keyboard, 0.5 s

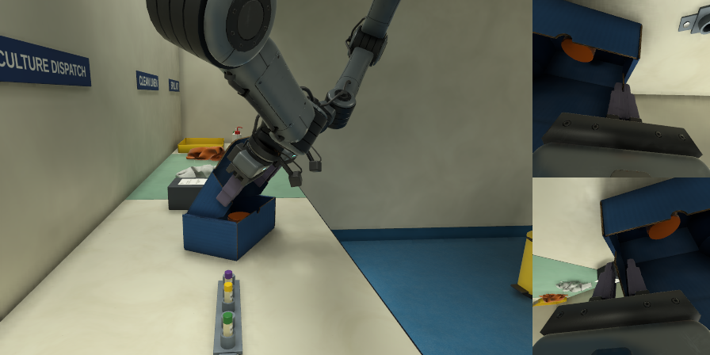R -9 212 885, -57 78 25, -43 -3 -90, 24. L -83 212 711, -56 79 24, -36 3 -93, 2. Base. Camera 346, 0 23 97, 100 -2 0

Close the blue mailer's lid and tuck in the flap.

R> d23 r29 s2 k5 l1 z20 L> x2
